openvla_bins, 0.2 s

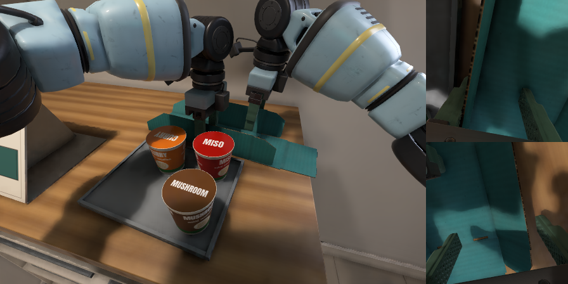R 105 -68 466, -7 74 67, 42 -59 69, 90. L -15 -16 458, -3 83 56, 42 -50 76, 55. Base. Head 3 38. Camera 1164, 0 -79 -61

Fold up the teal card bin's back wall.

122 147 124 143 127 129 130 128 128 128 128 128 128 130 128 128 128 128 128
